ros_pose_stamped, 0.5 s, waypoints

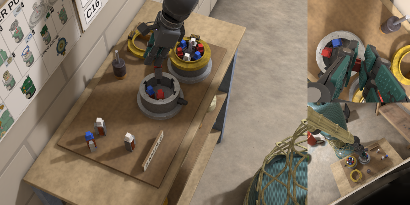R 656 -64 183, 34 7 -94, 23 -97 1, 14. Camera 489 718 1105, 13 -56 -82, -99 -15 -5
pose: {position: {x: 0.6557, y: -0.0636, z: 0.1828}, orientation: {x: -0.978, y: -0.114, z: -0.173, w: 0.014}}
gripper: {position: 0.0135}

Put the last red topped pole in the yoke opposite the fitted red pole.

pose: {position: {x: 0.6563, y: -0.0618, z: 0.1680}, orientation: {x: -0.978, y: -0.114, z: -0.173, w: 0.015}}
gripper: {position: 0.0086}
